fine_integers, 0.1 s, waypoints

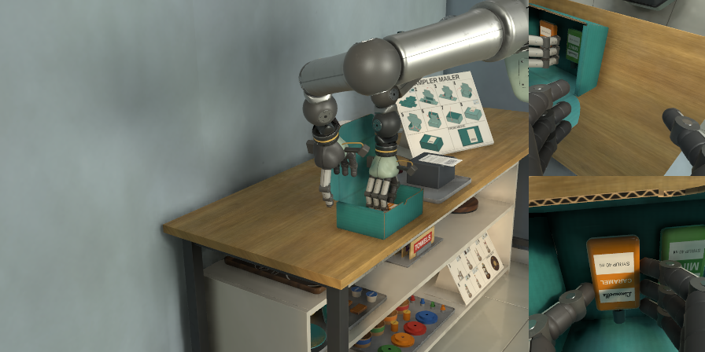R 481 11 787, 0 0 -100, 1 100 0, 42, tips 0 -30 144, 23 29 146, 0 29 146, -23 29 146. L 466 278 927, 8 -41 -91, -17 89 -42, 92, tips 0 56 145, 23 -54 147, 0 -54 147, -23 -55 147. Base. Camera -378 1564 1473, 61 -73 -32, -78 -63 -4
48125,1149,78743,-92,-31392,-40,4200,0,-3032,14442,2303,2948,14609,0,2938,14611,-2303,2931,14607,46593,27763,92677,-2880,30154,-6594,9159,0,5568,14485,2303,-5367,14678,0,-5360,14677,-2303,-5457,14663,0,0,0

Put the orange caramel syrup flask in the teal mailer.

48090,1160,77032,-92,-31383,-25,2797,0,-2339,14297,2303,2515,14532,0,2488,14531,-2303,2483,14528,46582,27799,92667,-2884,30214,-6570,9199,0,5554,14474,2303,-5399,14675,0,-5394,14674,-2303,-5424,14667,-7,88,3
